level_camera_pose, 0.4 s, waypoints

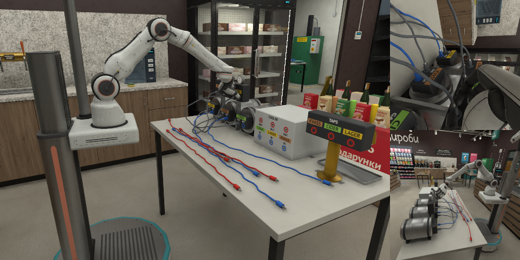R 254 337 1644, 67 65 36, -47 0 88, 10, tips 27 45 154, 25 87 156, 9 64 89, -14 61 79, -32 59 72. Base. Camera 1362, 0 32 95, 100 1 0
R564584661567565536453500588010t500500500i500500500m500500500r500500500l500500500 B500500500

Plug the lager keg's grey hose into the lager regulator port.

R557586658570563534456500590000t497505500i500493500m500498517r500496515l502496513
